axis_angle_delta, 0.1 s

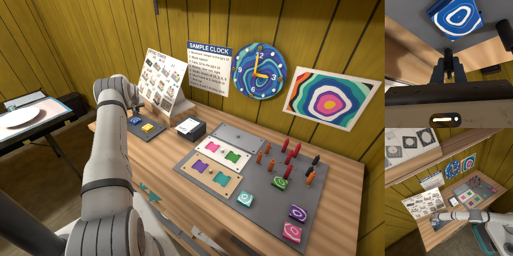R 398 771 52, 15 52 -84, -96 29 0, 16. Camera 114 -206 660, 46 63 -63, 79 -61 -4

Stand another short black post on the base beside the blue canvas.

position: 0.0 0.0 -1.0; rotation: -0.95 0.31 0.08 0.4; gripper: 0.0
